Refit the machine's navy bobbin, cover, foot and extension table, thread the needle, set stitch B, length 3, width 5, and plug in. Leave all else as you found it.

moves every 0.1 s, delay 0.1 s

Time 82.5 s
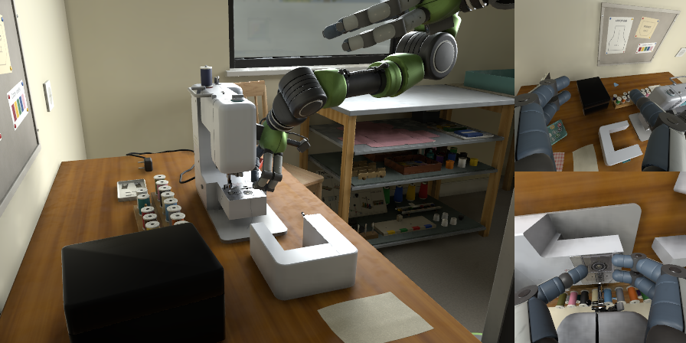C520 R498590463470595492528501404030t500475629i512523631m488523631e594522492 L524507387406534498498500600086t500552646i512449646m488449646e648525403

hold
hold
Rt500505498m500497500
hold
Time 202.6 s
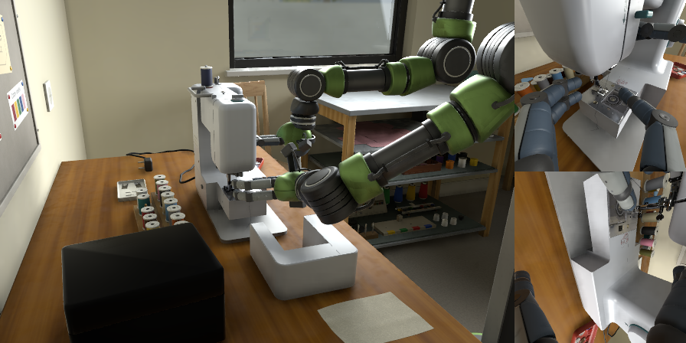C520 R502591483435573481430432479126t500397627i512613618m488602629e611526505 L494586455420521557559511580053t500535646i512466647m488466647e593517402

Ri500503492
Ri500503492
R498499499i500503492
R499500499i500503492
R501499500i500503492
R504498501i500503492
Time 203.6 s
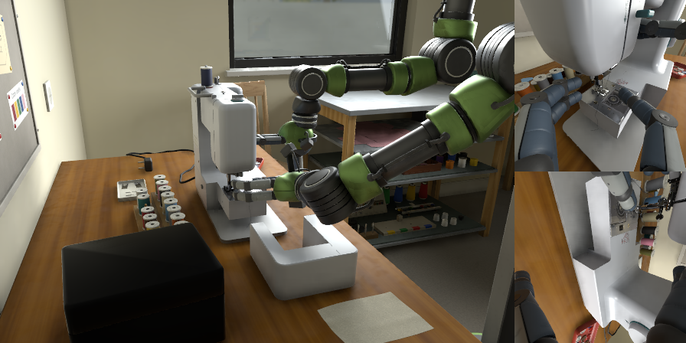C520 R504590484435573481430432479126t500397627i512613618m488602629e612526505 L493586455420521557559511580053t500535646i512466647m488466647e593517402

R500485500i500492509
R499485499i500492508
R498489499500500501500i500496504
hold
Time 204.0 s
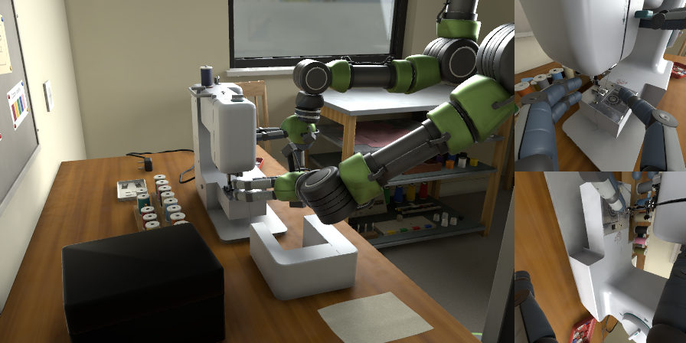C520 R504586484433571480432430480126t500397627i512602629m488602629e614526505 L494586455420521557559511580053t500535646i512466647m488466647e594517402

hold
Ri500501498
hold
hold
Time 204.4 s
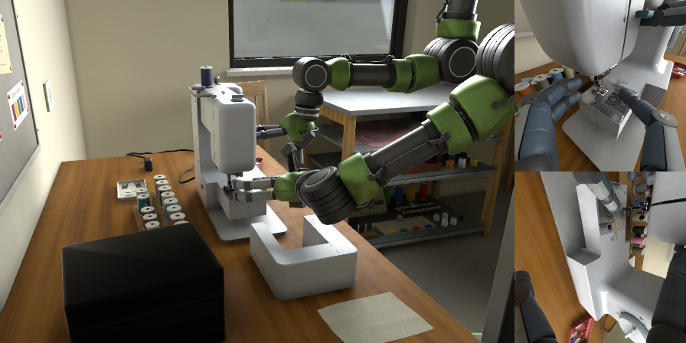C520 R503585484432571480432429480126t500397627i512600632m488602629e614526505 L494586455420521557559511580053t500535646i512466647m488466647e594517402

R499497499
R497496499499500500500i500504496
R494495498
R493497497
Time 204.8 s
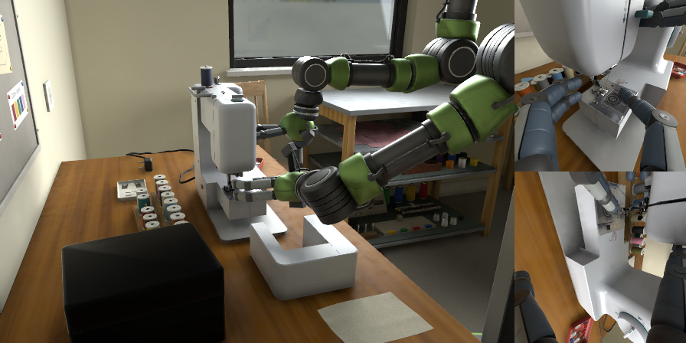C520 R503584483432571480432429480126t500397627i512598633m488602629e614526505 L494586455420521557559511580053t500535646i512466647m488466647e594517402

R492498497
R492499497
R494501498
R497503499m500501499
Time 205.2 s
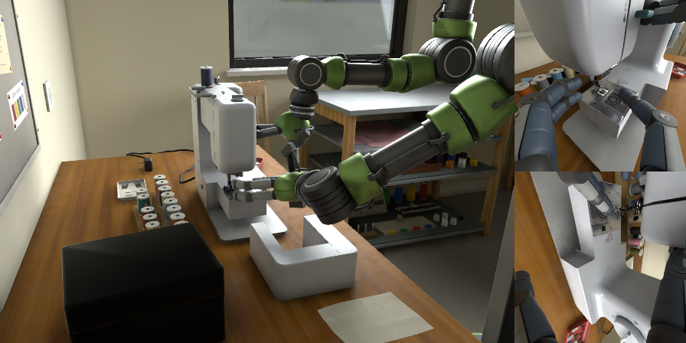C520 R500584483432571480432429480126t500397627i512598633m488601629e611526505 L494586455420521557559511580053t500535646i512466647m488466647e594517402

R499505499i500508492
R500506499i500508491
R499507499i500508491
R499507499i500503496
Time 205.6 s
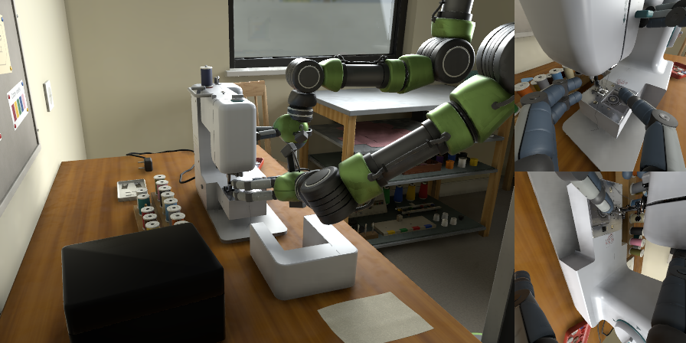C520 R499585482432571480432429480126t500397627i512601630m488602629e610526505 L494586455420521557559511580053t500535646i512466647m488466647e594517402

R500505500i500504495
Ri500504494
Ri500504493
R501500500i500501497
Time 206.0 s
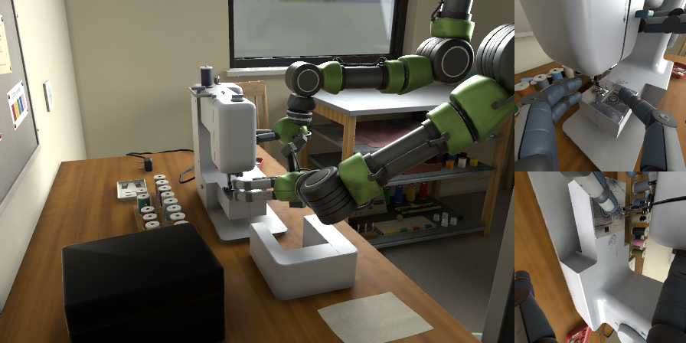C520 R499587482432571480432429480126t500397627i512603629m488602629e610526505 L494586455420521557559511580053t500535646i512466647m488466647e594517402

Ri500500499
Ri500503497
Ri500502498
Ri500502497
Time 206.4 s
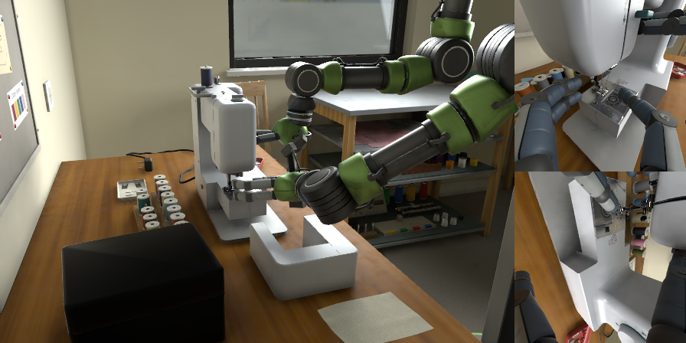C520 R499587482432571480432429480126t500397627i512601631m488602629e610526505 L494586455420521557559511580053t500535646i512466647m488466647e594517402

R500500500i500501498
R500502500
R500503499i500506494
R500504499501500500500i500506493
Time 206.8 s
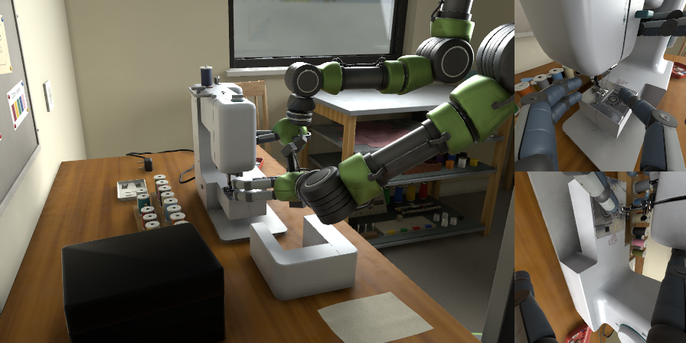C520 R499588482432571480432429480126t500397627i512600632m488602629e610526505 L494586455420521557559511580053t500535646i512466647m488466647e594517402

R499504499i500506493
R498504499i500505493
R498504499i500504493
R498504499i500503493
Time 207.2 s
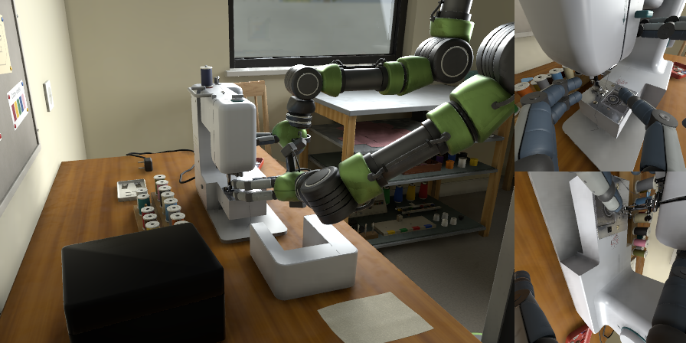C520 R499589482432570480433429480126t500397627i512604628m488602629e609526505 L494586455420521557559511580053t500535646i512466647m488466647e594517402

R498504499i500504492
R497503499i500505491
R497503498i500505490
R497503498i500505490
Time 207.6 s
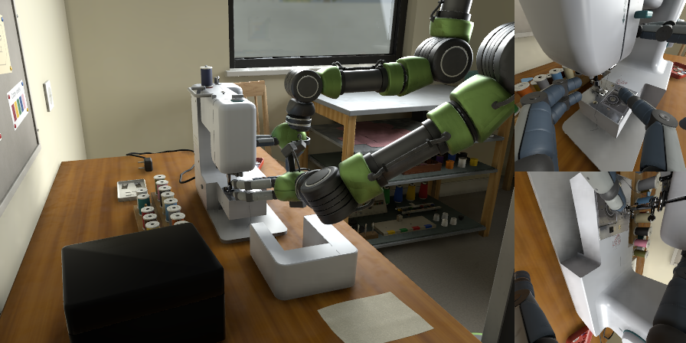C520 R498590482432570480433429480126t500397627i512608624m488602629e609526504 L494586455420521557559511580053t500535646i512466647m488466647e593517402

Ri500505490
R499501499i500504491
Ri500503492
Ri500503493
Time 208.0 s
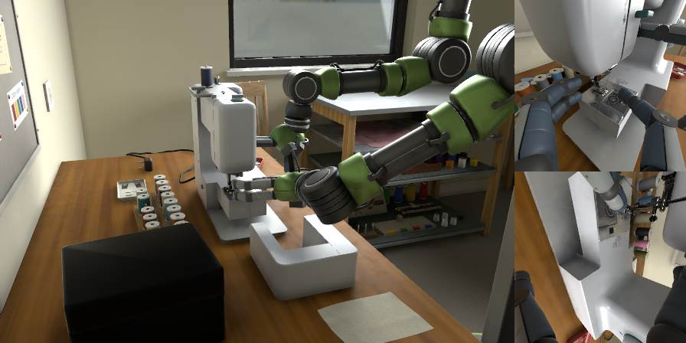C520 R497591482432570480433429480126t500397627i512612618m488602629e608526504 L494586455420521557559511580053t500535646i512466647m488466647e593517402

Ri500502493
Ri500502494
Ri500502494
R501500500500500499500i500502494
R502501500500500498500i500502494
R502502501i500502494
R502503501501500497500i500502494
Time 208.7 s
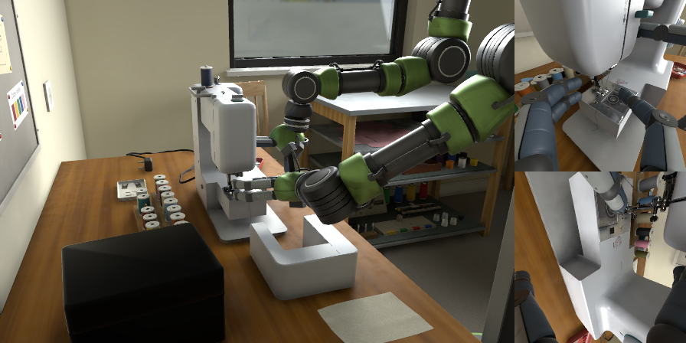C520 R497591482432571480432429480126t500397627i512613618m488602629e607526504 L494586455420521557559511580053t500535646i512466647m488466647e594517402

R502504501501500497500i500502494
R502504501501500496500i500501494
R503504501501500496500i500501494 L501499500
R503505501502500495500i500501494
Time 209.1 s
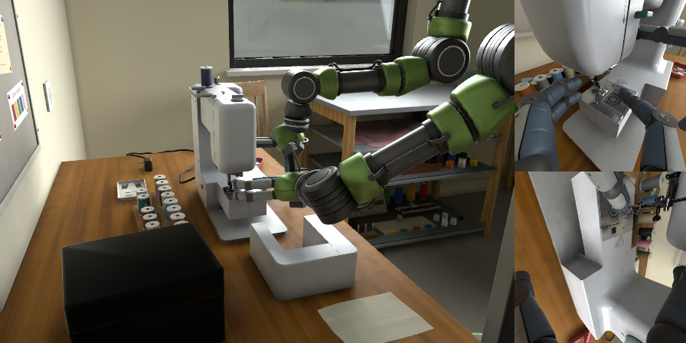C520 R498591482434572480431431480126t500397627i512613617m488602629e607526504 L494586455420521557559511580053t500535646i512466647m488466647e593517402

R503506501502500494500i500501494
R503506501502500493500i500501495
Ri500501495
R500500500500500500500i500501495
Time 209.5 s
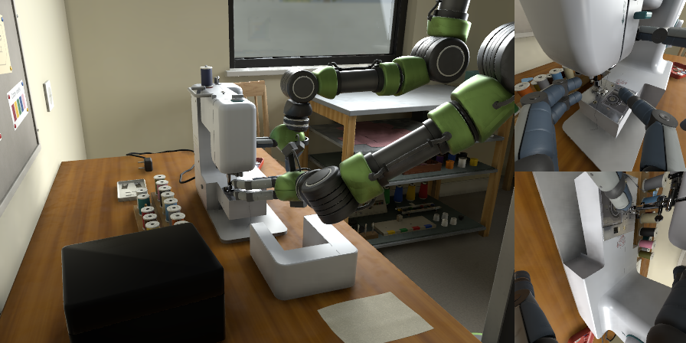C520 R498592482435573480430432479126t500397627i512614617m488602629e606526504 L494586455420521557559511580053t500535646i512466647m488466647e594517402

R499501499501500500500i500501495
Ri500501495
R499500500501500498500i500501495
Ri500501495
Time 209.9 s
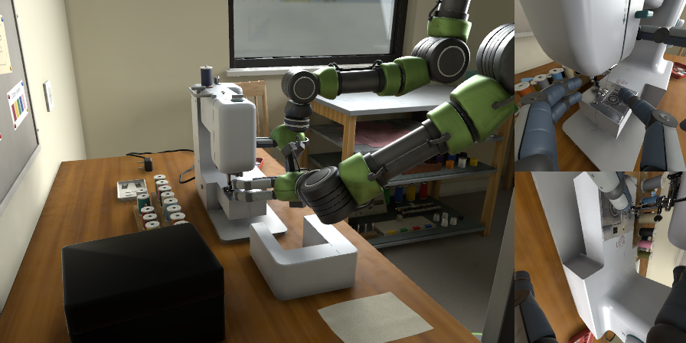C520 R498592482434572480431431479126t500397627i512613617m488602629e607526504 L494586455420521557559511580053t500535646i512466647m488466647e594517402

Ri500501495
R499499499501500497500i500501495 L501499499t500495500i500505500m500505500
R502494500501501497500i500501495 L504499494499503501500t500488500i500512500m500512500
R506489501502501497500i500501495 L507499489499506503500t500488500i500512500m500512500
